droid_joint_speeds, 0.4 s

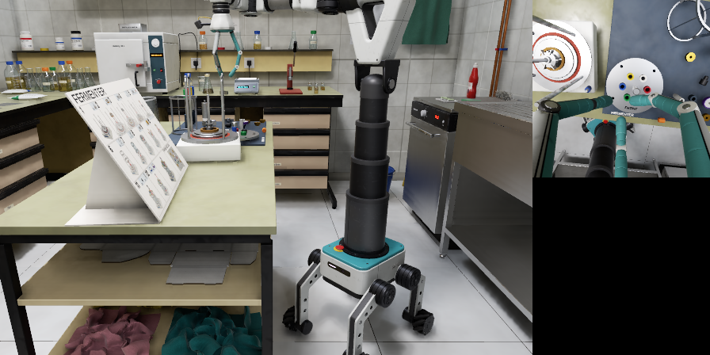R joints 96 82 -92 112 -88 94 2, 393 -378 1076, -2 0 -100, -88 -47 2, 28, tips 0 -21 199, 18 10 200, -18 10 200. Torso joints 456. Base. Camera 1223 869 1157, -60 -74 -30, -77 64 0

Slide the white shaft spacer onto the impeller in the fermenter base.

[-0.26, 0.66, -0.13, 0.23, -0.21, -0.37, -0.48, 0.84, 0.000, 0.000, 0.000, 0.000, 0.000, 0.000, 0.000, 0.000, 0.000, 0.000, 0.000, 0.000, 0.000]
